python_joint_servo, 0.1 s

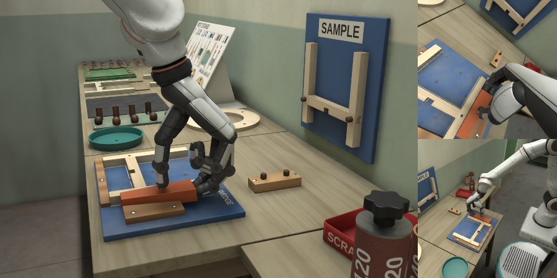R joints -20 14 121 -20 33 20, 519 178 45, -32 -1 -95, 95 3 -33, 46, tips 22 29 176, 33 96 177, 9 96 176, -14 57 94, -30 56 85. Torso joints 500. Base. Camera 394 -496 362, 23 91 -33, 97 -26 -2
arm.servo_j([-0.357, 0.247, 2.107, -0.357, 0.574, 0.345])
arm.gripper.move(0.046)
arm.move_thumb(0.022, 0.029, 0.176)
arm.move_index(0.033, 0.096, 0.177)
arm.move_middle(0.009, 0.096, 0.176)
arm.move_ring(-0.014, 0.057, 0.094)
arm.move_little(-0.030, 0.056, 0.085)
torso.move(0.500)
base.move(0.000, 0.000, 0.000)

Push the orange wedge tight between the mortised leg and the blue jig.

arm.servo_j([-0.340, 0.281, 2.050, -0.333, 0.623, 0.279])
arm.gripper.move(0.036)
arm.move_index(0.031, 0.082, 0.173)
arm.move_middle(0.008, 0.090, 0.175)
